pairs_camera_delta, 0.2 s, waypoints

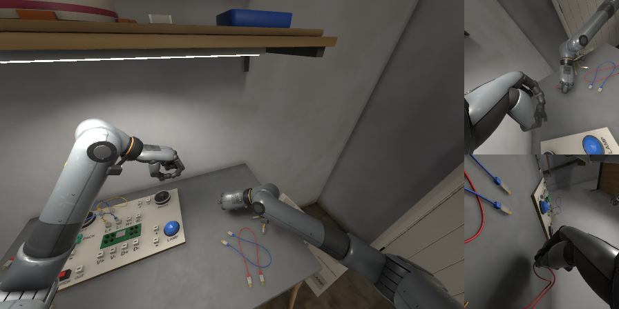R -29 219 685, -30 30 90, -95 0 -32, 0, tips 16 42 125, 24 51 125, 6 48 125, -14 43 56. L -194 73 505, 7 77 64, -82 41 -40, 0, tips 17 -39 107, 24 -50 108, 6 -45 65, -13 -42 58. Base. Head 0 36. Camera 1471, 0 -81 -59

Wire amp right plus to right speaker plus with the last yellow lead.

R: position x=-1 y=+2 z=-1 rotation rx=+0.0 ry=+0.0 rz=+0.1 thumb thumb_x=+2 thumb_y=+12 thumb_z=-4 index index_x=+0 index_y=-5 index_z=-1 middle middle_x=+0 middle_y=-4 middle_z=-2 ring ring_x=+0 ring_y=+0 ring_z=+0 | L: position x=+0 y=+0 z=+0 thumb thumb_x=+1 thumb_y=-3 thumb_z=-1 index index_x=+0 index_y=+2 index_z=-1 middle middle_x=+0 middle_y=+1 middle_z=+0 ring ring_x=+0 ring_y=+0 ring_z=+0 | base forward=+0 left=+0 turn_left=+0.0
